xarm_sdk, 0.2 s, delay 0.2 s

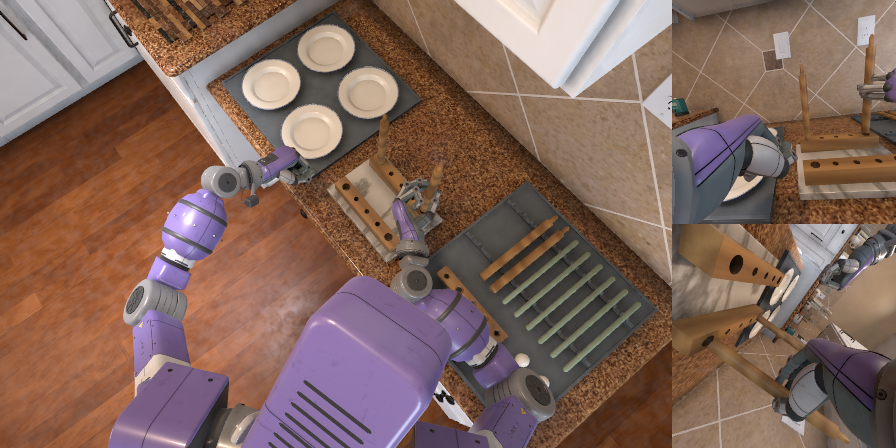R 617 -121 186, 86 -50 -2, 50 86 -5, 15, tips 15 32 124, 24 62 126, 5 62 125, -10 43 56. L 629 163 112, 7 -57 -82, -88 36 -32, 0, tips 35 -65 102, 21 -42 64, 5 -40 64, -10 -38 59. Base. Camera 192 -50 1118, 31 12 -94, 22 -98 -5
right.set_servo_cartesian([617.1, -120.9, 186.4, -111.1, 86.7, -141.4])
right.set_gripper_position(134)
right.move_thumb(15.4, 31.8, 123.6)
right.move_index(24.2, 62.2, 125.9)
right.move_middle(5.5, 61.5, 125.1)
right.move_ring(-9.9, 42.9, 55.7)
left.set_servo_cartesian([629.0, 162.9, 111.7, -158.5, -28.0, -122.7])
left.set_gripper_position(0)
left.move_thumb(34.7, -65.1, 101.8)
left.move_index(21.0, -41.8, 63.6)
left.move_middle(4.9, -40.4, 63.9)
left.move_ring(-10.0, -37.9, 58.6)
base.move(0.0, 0.0, 0.0)

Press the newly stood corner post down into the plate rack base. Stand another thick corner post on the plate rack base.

right.set_servo_cartesian([617.2, -120.5, 178.6, -116.1, 86.3, -146.5])
right.set_gripper_position(5)
right.move_thumb(17.2, 41.6, 120.6)
right.move_index(22.4, 56.0, 123.6)
right.move_middle(5.4, 57.3, 123.4)
right.move_ring(-9.9, 43.0, 55.7)
left.set_servo_cartesian([629.0, 162.8, 111.5, -158.5, -28.0, -122.7])
left.move_thumb(34.2, -65.8, 101.3)
left.move_index(21.0, -41.7, 63.7)
left.move_middle(4.9, -40.4, 63.8)
left.move_ring(-9.9, -37.4, 59.2)
